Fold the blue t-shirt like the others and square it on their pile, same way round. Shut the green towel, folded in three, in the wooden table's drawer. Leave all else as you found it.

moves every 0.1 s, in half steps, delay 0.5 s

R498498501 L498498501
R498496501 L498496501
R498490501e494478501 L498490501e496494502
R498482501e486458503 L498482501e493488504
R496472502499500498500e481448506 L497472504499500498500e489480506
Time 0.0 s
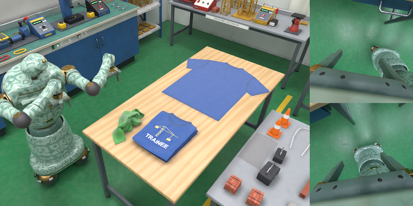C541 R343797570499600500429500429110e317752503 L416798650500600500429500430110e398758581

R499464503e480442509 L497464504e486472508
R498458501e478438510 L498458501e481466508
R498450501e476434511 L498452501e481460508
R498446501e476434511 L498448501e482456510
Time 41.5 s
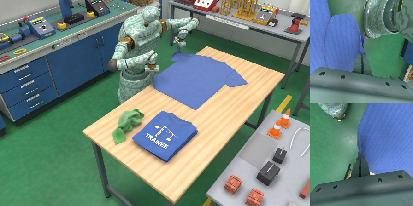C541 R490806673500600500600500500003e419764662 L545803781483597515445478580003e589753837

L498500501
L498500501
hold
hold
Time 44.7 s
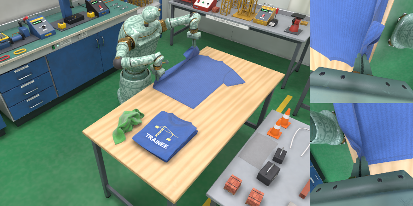C541 R503799663497598518570515431003e433757660 L584775748510599492422513561003e586739823

R514508488505522504500 L538536466503492505500
R512510489505520504500 L536540469503492505500
R509512491504522507500 L533542473503492505500
R508512493504522507500 L528542476503492505500
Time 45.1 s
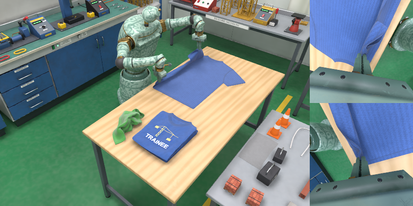C541 R507800660496598521558520421003e437757660 L593779740508600494418510557003e585742815

R508512493503522505500 L524544478503492505500
R506514494503520505500 L522548481505492504500
R506514494504522507500 L521552484505492504500
R507514496504522507500 L517554486505492504500
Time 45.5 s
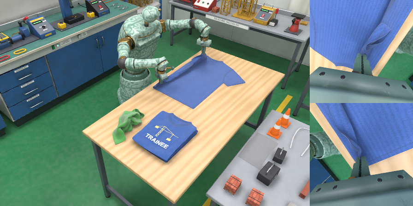C541 R509802657495597525543525413003e441757661 L601787734503600497415504552003e584747806

R505514497504518507500 L514552488505492504500
R502512499503516505500 L509546491503492505500
R500508500502512504500 L506534494502494504500
R500504500501508502500 L504520498
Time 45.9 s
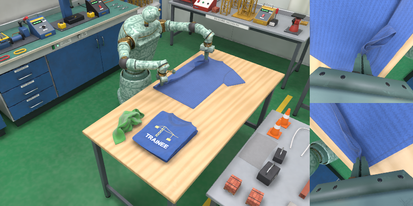C541 R511806656495596529528529408003e443757661 L606798730499600501412499547003e582753798

hold
L500502500
hold
hold
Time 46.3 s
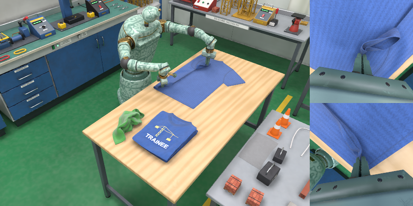C541 R512808656495595531517531407003e445758661 L608807728496600503410495543003e579758792

hold
hold
hold
hold
hold
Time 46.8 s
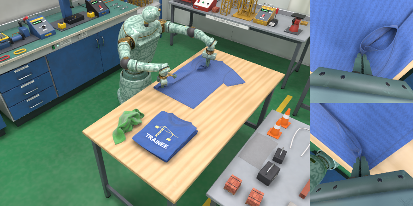C541 R512808656495595531517532407003e445758661 L608808727496600503410495543003e579759791

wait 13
R500500496500500500517 L504498500500500500517
R501500488500500500532 L510498497500500500532
R502498483 L515498494
R502498483 L515498494
R501498486497500499500 L512498493499498498500
R500498487495502498500 L512498493497498495500
R502498483492502498500 L516498491493498490500
R504498478488502495500 L522498490489498488500
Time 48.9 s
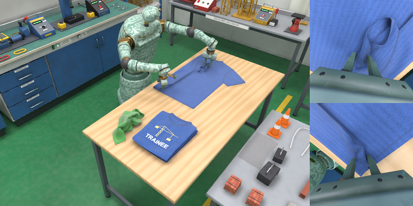C541 R512808653495595531517532407035e446758661 L610808727496600503410495543035e577759788

R505498475484502495500 L524498489488496486500
R504498473481504494500 L523496488487496484500
R505496477483504493500 L520494491486496483500
R506496481483502493500 L516492496485494485503
